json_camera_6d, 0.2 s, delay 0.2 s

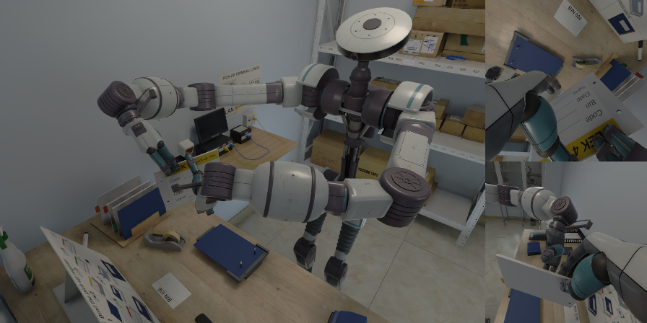R -220 16 912, 39 74 55, 40 39 -82, 0, tips 21 49 152, 34 68 154, 10 70 153. L -155 62 959, -42 -42 81, -12 -85 -51, 119, tips 21 35 139, 30 -150 139, 6 -151 141. Base. Camera 916, 1 -85 -52
{"right": {"position": [-0.220, 0.016, 0.912], "rotation": [0.829, -0.539, 0.148, 0.404, 0.395, -0.825], "gripper": 0.000, "thumb": [0.021, 0.049, 0.152], "index": [0.034, 0.068, 0.154], "middle": [0.010, 0.070, 0.153]}, "left": {"position": [-0.155, 0.062, 0.959], "rotation": [-0.901, 0.309, -0.304, -0.123, -0.854, -0.505], "gripper": 0.119, "thumb": [0.021, 0.035, 0.139], "index": [0.030, -0.150, 0.139], "middle": [0.006, -0.151, 0.141]}, "base": [0.000, 0.000, 0.000]}

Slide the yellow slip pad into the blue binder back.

{"right": {"position": [-0.219, 0.016, 0.912], "rotation": [0.828, -0.541, 0.147, 0.404, 0.395, -0.825], "gripper": 0.000, "thumb": [0.024, 0.075, 0.141], "index": [0.030, 0.052, 0.148], "middle": [0.007, 0.057, 0.147]}, "left": {"position": [-0.159, 0.058, 0.969], "rotation": [-0.901, 0.310, -0.305, -0.121, -0.853, -0.508], "gripper": 0.119, "thumb": [0.022, 0.036, 0.139], "index": [0.030, -0.150, 0.139], "middle": [0.006, -0.151, 0.141]}, "base": [0.000, 0.000, 0.000]}
